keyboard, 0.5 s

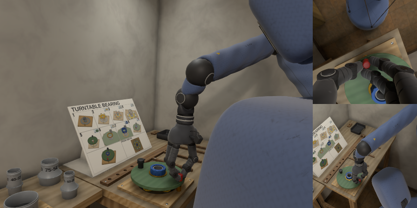R 97 342 686, -3 100 -3, -88 -4 -47, 2, tips 0 -15 177, 15 18 178, -15 2 175. Base. Camera 417, 1 15 99, 100 -4 0

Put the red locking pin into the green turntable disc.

> z29 thumb 0 -15 0 index 0 10 0 middle 0 22 4
